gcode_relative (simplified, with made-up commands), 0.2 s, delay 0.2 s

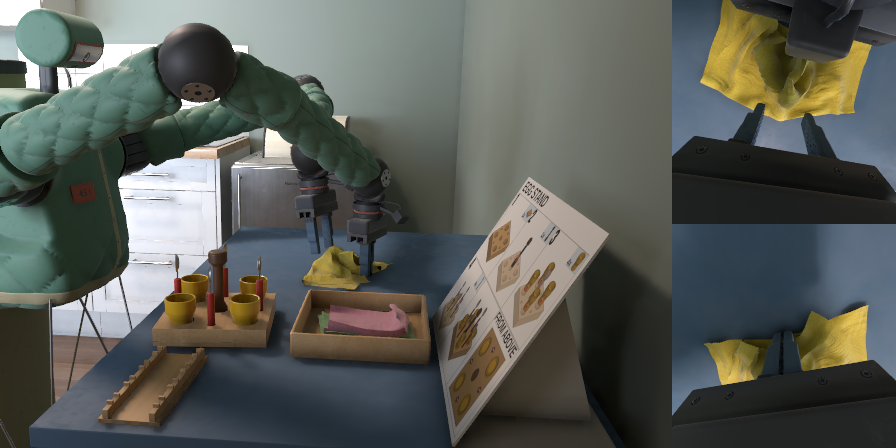R 772 59 14, 0 -2 -100, -25 -97 2, 2. L 665 88 55, 15 -4 -99, -26 -97 0, 52. Base. Camera 994 -1276 419, -21 95 -22, 98 22 2

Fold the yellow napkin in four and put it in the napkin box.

T1 G91 G1 X0.0 Y0.0 Z0.0 A0.0 B0.0 C0.0 S5.4
T2 G91 G1 X0.2 Y0.0 Z-4.5
